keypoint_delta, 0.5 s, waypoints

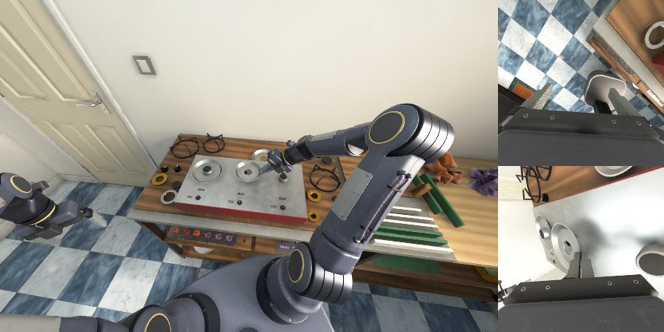R 60 570 467, -69 72 8, 71 70 -9, 3. L -518 517 181, 0 100 0, 88 0 47, 110. Base. Head -18 49. Camera 1545, 0 75 66, 100 0 0

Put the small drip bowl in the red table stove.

R489503506503503500497497501 L500500500 B500500500 E501500
